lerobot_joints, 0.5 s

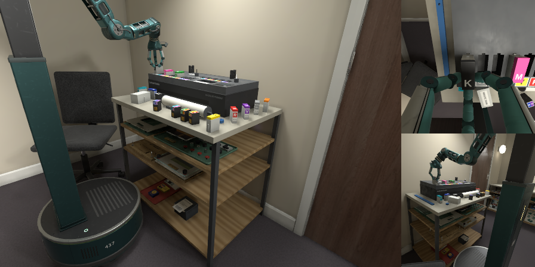R joints -13 26 81 32 -79 127, 548 168 984, 5 2 -100, -40 -92 -4, 22, tips 0 -20 152, 17 10 152, -16 9 152. Torso joints 829. Base. Camera -142 -1149 1107, 58 71 -38, 78 -63 2
{"j1.pos": -12.9, "j2.pos": 25.6, "j3.pos": 81.0, "j4.pos": 32.1, "j5.pos": -79.0, "j6.pos": 127.4, "grip.pos": 15, "thumb_x.pos": 0.0, "thumb_y.pos": -20.3, "thumb_z.pos": 152.0, "index_x.pos": 17.1, "index_y.pos": 9.9, "index_z.pos": 152.4, "middle_x.pos": -15.6, "middle_y.pos": 9.0, "middle_z.pos": 151.5, "t1.pos": 829.2, "forward.pos": 0.0, "left.pos": 0.0, "turn_left.pos": 0.0}

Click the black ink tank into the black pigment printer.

{"j1.pos": -12.9, "j2.pos": 25.2, "j3.pos": 78.9, "j4.pos": 32.5, "j5.pos": -76.7, "j6.pos": 125.9, "grip.pos": 5, "thumb_x.pos": 1.0, "thumb_y.pos": -3.2, "thumb_z.pos": 143.9, "index_x.pos": -1.9, "index_y.pos": -7.1, "index_z.pos": 140.2, "middle_x.pos": -1.6, "middle_y.pos": 0.0, "middle_z.pos": 143.5, "t1.pos": 829.3, "forward.pos": 0.0, "left.pos": 0.0, "turn_left.pos": 0.0}
